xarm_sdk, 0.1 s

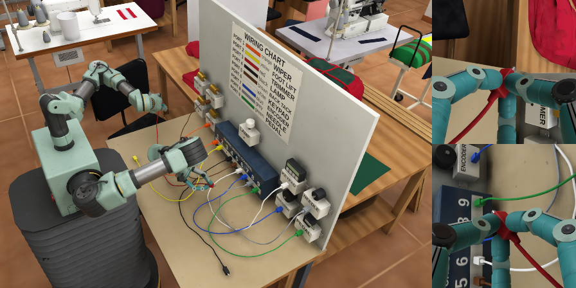R 496 -203 133, 61 -66 -45, -22 40 -89, 10, tips 0 -13 147, 13 3 143, -12 3 143. L 540 369 159, 58 56 -59, 37 46 81, 8, tips 0 9 144, 12 -4 143, -14 -4 144. Base. Camera -11 -1082 1287, 39 63 -68, 86 -51 2
right.set_servo_cartesian([496.4, -202.8, 133.1, -116.8, 5.7, -140.1])
right.set_gripper_position(61)
right.move_thumb(0.0, -13.0, 146.8)
right.move_index(13.5, 2.9, 143.2)
right.move_middle(-12.2, 3.1, 142.6)
left.set_servo_cartesian([540.0, 369.1, 159.3, 126.0, 3.3, 136.2])
left.set_gripper_position(49)
left.move_thumb(0.0, 9.4, 143.8)
left.move_index(12.1, -3.7, 142.9)
left.move_middle(-13.6, -4.2, 143.6)
base.move(0.0, 0.0, 0.0)

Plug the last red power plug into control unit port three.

right.set_servo_cartesian([542.7, -152.0, 137.7, -114.8, 6.7, -127.5])
right.set_gripper_position(47)
right.move_thumb(0.0, -12.7, 146.6)
right.move_index(-10.8, -0.4, 128.2)
right.move_middle(11.8, 1.3, 127.9)
left.set_servo_cartesian([586.4, 357.3, 182.0, 123.8, 5.9, 125.1])
left.set_gripper_position(0)
left.move_thumb(0.0, 5.5, 141.5)
left.move_index(-12.1, -0.5, 128.5)
left.move_middle(10.6, 0.6, 129.3)
